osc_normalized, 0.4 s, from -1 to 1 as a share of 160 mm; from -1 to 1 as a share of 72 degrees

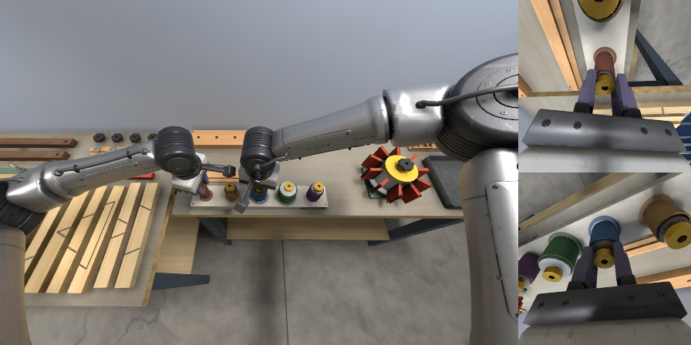R 456 -1 959, 0 0 -100, 22 98 0, 26. L 457 171 960, 0 1 -100, -97 24 0, 25. Base. Head 0 61. Camera 226 0 1449, 49 0 -87, 0 -100 0

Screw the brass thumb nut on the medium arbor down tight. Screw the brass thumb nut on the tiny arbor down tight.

[0.001, -0.002, 0.000, 0.000, -0.001, -0.213, 0.69, 0.000, 0.000, 0.000, 0.000, 0.000, 0.000, 0.67, 0.000, 0.000, 0.000, 0.000, 0.000]
